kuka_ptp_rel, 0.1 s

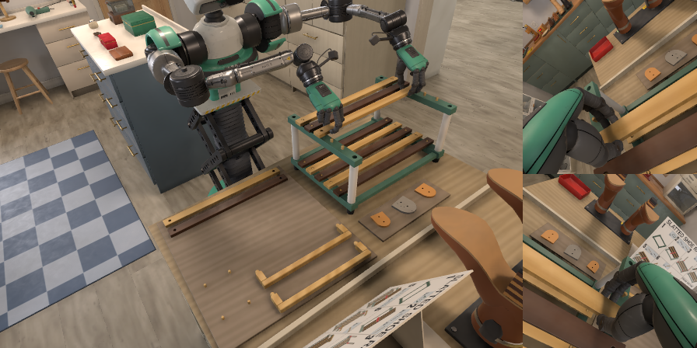R joints 99 9 -85 82 55 -84 73, 569 81 241, 1 1 -100, 100 0 1, 23, tips 15 27 124, 24 65 126, 6 65 125, -10 43 56, -22 42 51. L joints 103 76 -90 93 79 -60 20, 569 417 240, 0 1 -100, -100 0 0, 23, tips 15 -27 124, 23 -65 125, 6 -65 125, -10 -43 56, -22 -42 51. Torso joints 246. Base. Camera 1251 -521 839, -68 35 -65, 53 84 -11

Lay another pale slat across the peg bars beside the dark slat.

R: GRIP(8.4)
L: GRIP(7.9)
